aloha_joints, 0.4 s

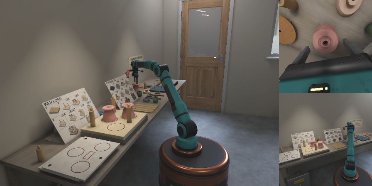R joints 62 35 59 0 86 -76, 505 -821 119, 0 0 -100, -25 97 0, 110. Base. Camera 444 1537 648, 1 -96 -27, -100 0 -3
[1.075, 0.615, 1.022, 0.004, 1.503, -1.326, 1.00, 0.000, 0.000, 0.000]

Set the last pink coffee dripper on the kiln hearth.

[1.076, 0.616, 1.082, 0.004, 1.442, -1.327, 1.00, 0.000, 0.000, 0.000]
